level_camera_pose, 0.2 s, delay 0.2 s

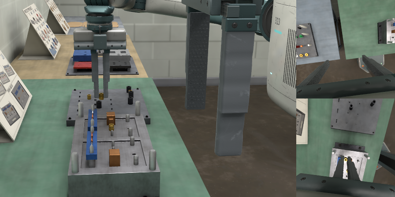R -118 316 1077, 0 100 1, 99 0 11, 12. L 70 158 444, 0 100 0, -12 0 99, 128. Base. Camera 435, 0 29 96, 100 -1 0
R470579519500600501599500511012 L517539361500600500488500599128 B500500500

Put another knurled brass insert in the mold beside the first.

R478581494500600500599500511000
